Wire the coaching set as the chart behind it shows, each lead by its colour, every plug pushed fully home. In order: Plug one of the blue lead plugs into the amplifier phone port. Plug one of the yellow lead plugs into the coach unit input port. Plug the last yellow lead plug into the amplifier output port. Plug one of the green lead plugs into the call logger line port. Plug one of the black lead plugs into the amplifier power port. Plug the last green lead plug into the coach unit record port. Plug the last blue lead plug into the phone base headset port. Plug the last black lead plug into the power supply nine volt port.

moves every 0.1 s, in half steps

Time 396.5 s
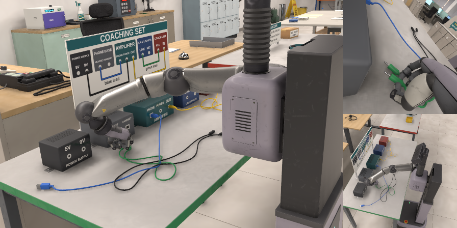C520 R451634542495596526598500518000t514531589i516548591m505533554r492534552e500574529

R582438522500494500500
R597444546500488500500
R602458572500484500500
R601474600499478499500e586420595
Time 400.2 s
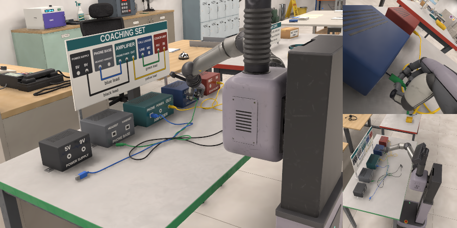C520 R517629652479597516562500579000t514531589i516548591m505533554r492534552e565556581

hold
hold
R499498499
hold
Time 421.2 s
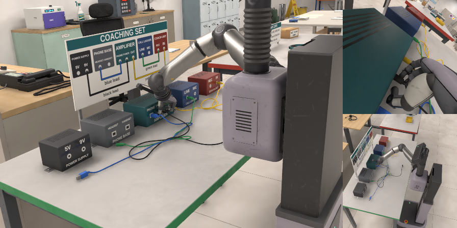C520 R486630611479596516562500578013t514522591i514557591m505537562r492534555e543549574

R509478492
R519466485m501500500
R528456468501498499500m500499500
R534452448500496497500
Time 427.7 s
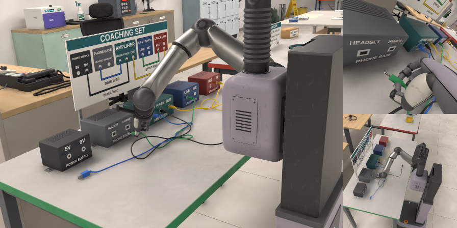C520 R465627554473596505518500598000t514530589i516547590m504534554r492534552e524542557

R603462576500560497500
R589472592500568497500
R567482585500560497500
R547488563501546499500
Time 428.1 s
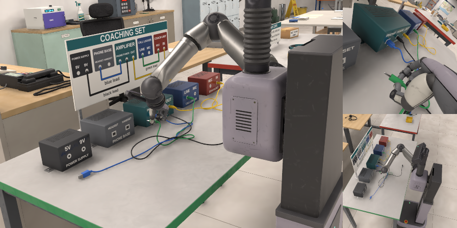C520 R478623567477597512547500588000t514530589i516547590m504534554r492534552e534538563

R526492536501528499500
R512496516
hold
hold
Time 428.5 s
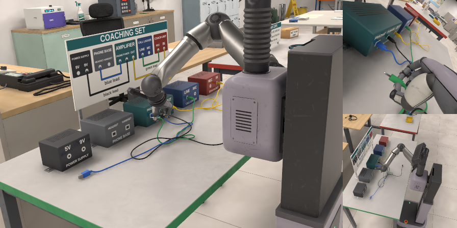C520 R482622571479597515558500582000t514530589i516547590m504534554r492534552e536538564

hold
hold
B500498500
B500493500
B500485500
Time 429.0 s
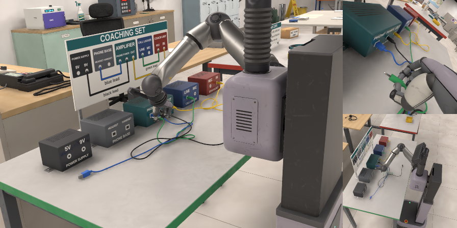C520 R483622573479597515558499582000t514530589i516547590m504534554r492534552e537538565

B500477500
B500469500
B500462500
B500455500
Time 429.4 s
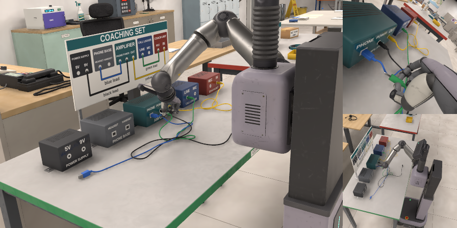C520 R489622582479597515558499582000t514530589i516547590m504534554r492534552e544538575

B500449500
B500444500
B501439500
B501435501
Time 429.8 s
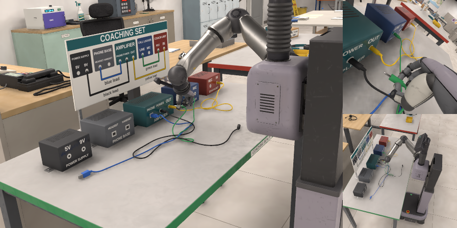C520 R505622605479597515558500582000t514530589i516547590m504534554r492534552e557538595

B500432501
B500431500
B500429500
B500429500
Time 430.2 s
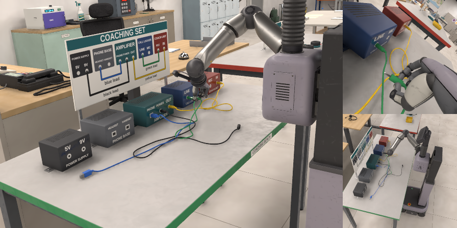C520 R522622630479597515557500582000t514530589i516547590m504534554r492534552e574538620

B500429500
B500430500
B500432500
B500436500
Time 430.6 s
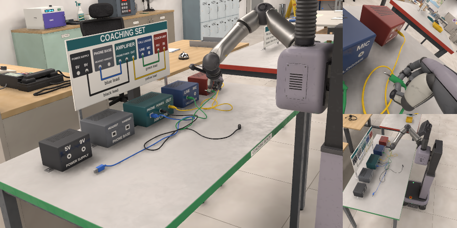C520 R540622655479597515557500582000t514530589i516547590m504534554r492534552e592538645

B501440500
B501445501
B500450501
B500456500
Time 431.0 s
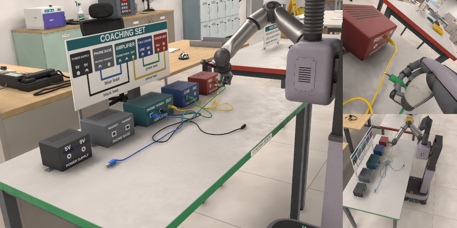C520 R552622674479597515557500582000t514530589i516547590m504534554r492534552e605538665

B500463500
B500470500
B500478500
B500486500
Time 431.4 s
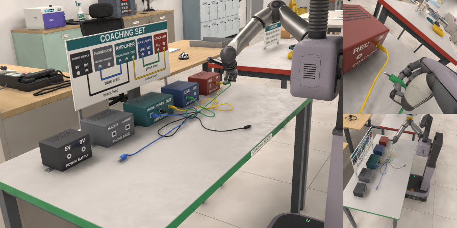C520 R559622683479597515557500582000t514530589i516547590m504534554r492534552e613538676

B500494500
hold
hold
R493504504500502500500
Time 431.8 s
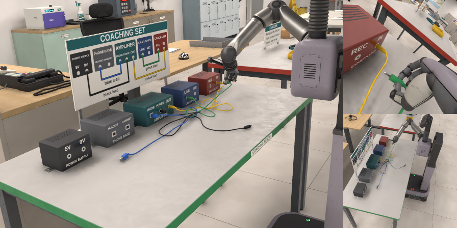C520 R559622684479597515557500582000t514530589i516547590m504534554r492534552e614538677

R486510514500504500500
R470522526500506500500
R455528534500508500500
R450532537500510500500
